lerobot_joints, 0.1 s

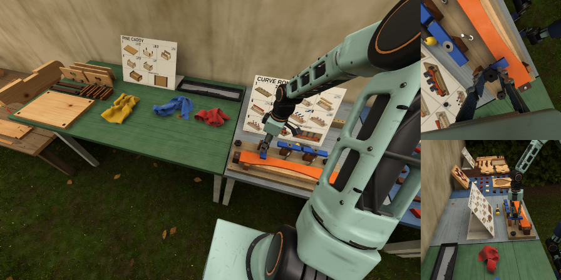R joints 12 34 19 111 -17 37 127, 484 31 915, 0 1 -100, -94 33 0, 34. Torso joints 400. Base. Camera -9 156 1528, 58 16 -79, 27 -96 0
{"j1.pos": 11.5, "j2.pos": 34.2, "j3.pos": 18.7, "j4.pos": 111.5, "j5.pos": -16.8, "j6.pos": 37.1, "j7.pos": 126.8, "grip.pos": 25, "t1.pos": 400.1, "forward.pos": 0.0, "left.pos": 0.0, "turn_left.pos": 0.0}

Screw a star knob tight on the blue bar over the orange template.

{"j1.pos": 7.8, "j2.pos": 33.5, "j3.pos": 14.2, "j4.pos": 111.6, "j5.pos": -13.4, "j6.pos": 36.5, "j7.pos": 140.7, "grip.pos": 15, "t1.pos": 400.1, "forward.pos": 0.2, "left.pos": -0.2, "turn_left.pos": 0.0}
